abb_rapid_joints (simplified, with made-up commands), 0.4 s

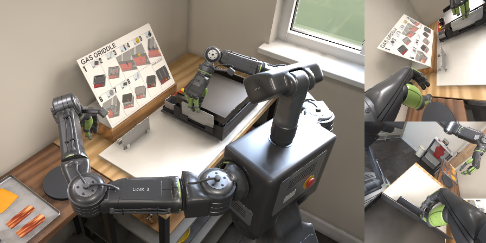R joints 81 36 -68 81 111 -86 -60, 492 -115 1023, 2 -1 -100, -26 97 -1, 0, tips 15 42 124, 24 54 125, 5 54 125, -10 43 56, -22 41 51. L joints 95 60 -81 81 105 -71 -25, 551 321 1083, 0 1 -100, -70 71 1, 18, tips 15 -30 124, 24 -64 126, 7 -63 125, -10 -40 66, -21 -39 59. Torso joints 430. Base. Camera -370 677 1929, 59 -49 -64, -62 -78 2
T_ROB_R: MoveAbsJ [80.5,36.0,-68.4,81.3,111.2,-85.6,-59.9], v10, fine, tool0;
T_ROB_R: g_MoveTo 0.0;
T_ROB_R: Set_thumb [15.2,41.5,123.6];
T_ROB_R: Set_index [23.6,53.8,124.8];
T_ROB_R: Set_middle [5.3,53.9,124.9];
T_ROB_R: Set_ring [-10.2,42.7,56.1];
T_ROB_R: Set_little [-21.8,41.5,51.2];
T_ROB_L: MoveAbsJ [95.4,60.3,-80.5,81.2,104.9,-70.5,-25.0], v10, fine, tool0;
T_ROB_L: g_MoveTo 17.9;
T_ROB_L: Set_thumb [15.4,-30.5,123.9];
T_ROB_L: Set_index [23.5,-63.7,125.8];
T_ROB_L: Set_middle [6.7,-63.2,125.4];
T_ROB_L: Set_ring [-10.0,-39.9,65.7];
T_ROB_L: Set_little [-21.4,-38.5,59.0];
Set_torso [430.1];
Set_base [0.0,0.0,0.0];

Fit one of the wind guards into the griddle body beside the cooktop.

T_ROB_R: MoveAbsJ [81.4,35.9,-70.7,81.6,110.9,-84.6,-59.8], v30, fine, tool0;
T_ROB_R: Set_thumb [15.1,39.3,123.8];
T_ROB_R: Set_index [24.1,56.2,125.0];
T_ROB_R: Set_middle [5.6,56.1,125.0];
T_ROB_R: Set_ring [-10.2,42.0,56.2];
T_ROB_R: Set_little [-21.4,41.5,51.1];
T_ROB_L: MoveAbsJ [95.4,60.2,-80.6,81.1,104.8,-70.5,-24.9], v10, fine, tool0;
T_ROB_L: g_MoveTo 18.0;
T_ROB_L: Set_thumb [15.2,-29.7,124.2];
T_ROB_L: Set_index [23.5,-63.6,125.8];
T_ROB_L: Set_ring [-10.1,-39.9,65.9];
T_ROB_L: Set_little [-21.1,-38.5,59.0];
Set_base [-0.2,0.1,0.0];
